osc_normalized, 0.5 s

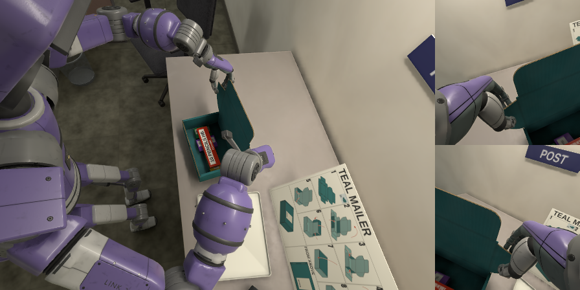R 552 -143 200, -1 28 -96, 100 -2 -2, 34, tips 15 22 124, 21 70 126, 4 70 125, -12 70 122. L 556 138 200, -1 -28 -96, -100 -1 2, 23, tips 15 -27 124, 21 -66 125, 4 -64 125, -13 -64 122. Base. Camera 318 -316 810, 22 36 -91, 94 -34 9

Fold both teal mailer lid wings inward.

[0.000, 0.000, 0.000, 0.000, 0.000, 0.000, 0.65, 0.001, 0.040, 0.001, 0.000, -0.058, 0.001, 0.000, -0.042, 0.000, 0.000, -0.061, 0.000, 0.002, -0.002, -0.002, 0.000, 0.000, 0.000, 0.87, 0.001, -0.041, 0.000, 0.000, 0.046, 0.000, 0.000, 0.050, 0.001, 0.000, 0.050, 0.001, 0.000, 0.000, 0.000]
